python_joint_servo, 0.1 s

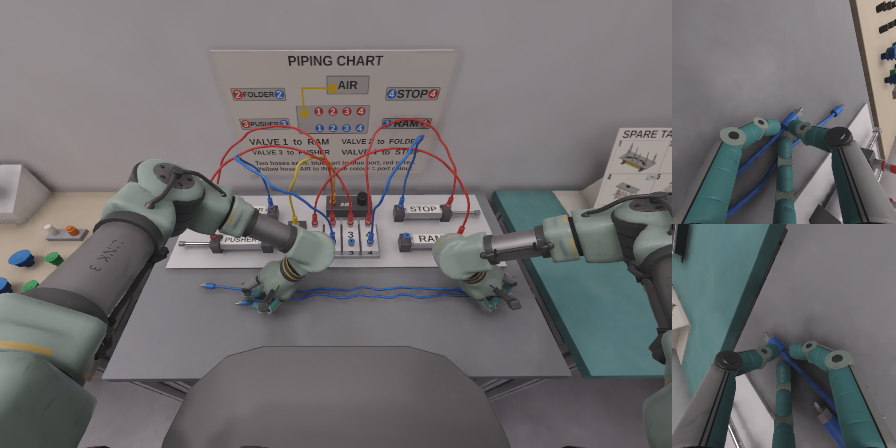R joints 77 39 -125 101 91 -111 23, 421 -398 17, 1 -67 -74, 0 74 -67, 14, tips 0 -15 146, 14 7 146, -13 7 146. L joints 79 9 -128 90 118 -114 43, 407 197 17, -9 66 -74, -10 73 67, 12, tips 0 14 147, 12 -6 147, -13 -6 147. Torso joints 459. Base. Head 0 50. Camera 103 -2 670, 64 0 -77, 0 -100 0
right.servo_j([1.343, 0.689, -2.185, 1.762, 1.589, -1.942, 0.401])
right.gripper.move(0.014)
right.move_thumb(0.000, -0.015, 0.146)
right.move_index(0.014, 0.007, 0.146)
right.move_middle(-0.013, 0.007, 0.146)
left.servo_j([1.372, 0.166, -2.228, 1.568, 2.059, -1.988, 0.758])
left.gripper.move(0.012)
left.move_thumb(0.000, 0.014, 0.147)
left.move_index(0.012, -0.006, 0.147)
left.move_middle(-0.013, -0.006, 0.147)
torso.move(0.459)
base.move(0.000, 0.000, 0.000)
head.move(0.000, 0.874)

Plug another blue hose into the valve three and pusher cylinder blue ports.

right.servo_j([1.336, 0.686, -2.183, 1.754, 1.583, -1.937, 0.397])
right.gripper.move(0.008)
right.move_thumb(0.000, -0.011, 0.146)
right.move_index(0.011, 0.006, 0.147)
right.move_middle(-0.009, 0.005, 0.146)
left.servo_j([1.363, 0.164, -2.229, 1.560, 2.054, -1.985, 0.753])
left.gripper.move(0.004)
left.move_thumb(0.000, 0.009, 0.147)
left.move_index(0.008, -0.004, 0.147)
left.move_middle(-0.008, -0.005, 0.147)
